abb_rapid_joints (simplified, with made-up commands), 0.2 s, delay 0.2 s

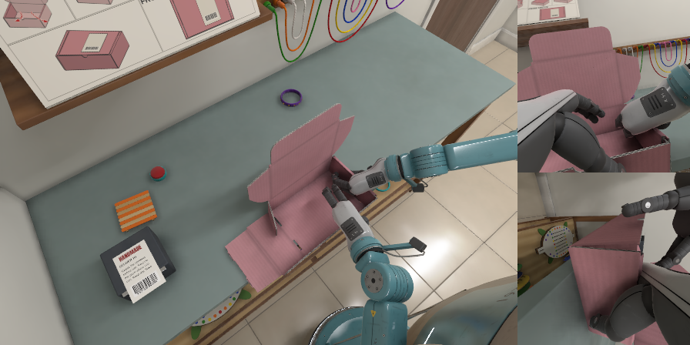R joints 47 50 -76 107 26 -22 -30, 494 -139 824, 72 -1 -69, -1 100 -1, 3, tips 14 34 123, 21 52 125, 2 52 125. L joints 0 1 -46 112 -36 -45 71, 412 -70 873, 40 -55 -74, -91 -17 -37, 93, tips 15 8 124, 21 -101 125, 4 -101 125. Torso joints 320. Base. Camera 278 277 1547, 43 -29 -86, -58 -81 -2
T_ROB_R: MoveAbsJ [46.6,50.1,-76.0,106.9,26.0,-22.0,-29.6], v10, fine, tool0;
T_ROB_R: g_MoveTo 3.5;
T_ROB_R: Set_thumb [13.9,33.8,123.4];
T_ROB_R: Set_index [20.6,52.1,124.6];
T_ROB_R: Set_middle [1.9,52.4,124.6];
T_ROB_L: MoveAbsJ [0.4,1.4,-46.4,112.1,-36.4,-45.1,71.5], v10, fine, tool0;
T_ROB_L: g_MoveTo 93.5;
T_ROB_L: Set_thumb [15.2,7.6,124.4];
T_ROB_L: Set_index [21.0,-100.6,125.3];
T_ROB_L: Set_middle [3.6,-101.2,125.0];
Set_torso [320.3];
Set_base [0.0,0.0,0.0];

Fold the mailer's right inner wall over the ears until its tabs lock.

T_ROB_R: MoveAbsJ [46.3,50.1,-75.7,107.2,25.7,-22.2,-29.5], v10, fine, tool0;
T_ROB_R: g_MoveTo 0.0;
T_ROB_R: Set_thumb [16.8,61.6,111.4];
T_ROB_R: Set_index [19.7,35.8,117.2];
T_ROB_R: Set_middle [4.9,41.5,118.7];
T_ROB_L: MoveAbsJ [0.2,1.5,-46.4,112.3,-36.3,-45.1,71.4], v10, fine, tool0;
T_ROB_L: g_MoveTo 93.0;
T_ROB_L: Set_thumb [15.4,7.7,124.4];
T_ROB_L: Set_index [21.7,-100.6,125.4];
T_ROB_L: Set_middle [3.6,-101.0,125.0];
Set_base [0.1,0.0,0.0];
